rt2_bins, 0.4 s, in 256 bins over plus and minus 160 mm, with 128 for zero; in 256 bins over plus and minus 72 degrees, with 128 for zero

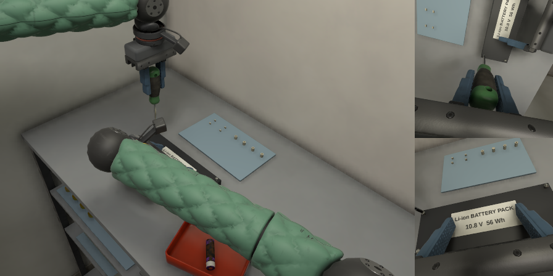R 826 -84 56, 61 -45 -65, -60 -80 0, 100. L 927 -20 197, 0 0 -100, -80 60 0, 32. Base. Camera 208 -237 698, 74 8 -67, 14 -99 4

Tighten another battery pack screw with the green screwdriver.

0 128 128 128 128 128 128 23 130 128 128 128 128 211 254 128 128 128
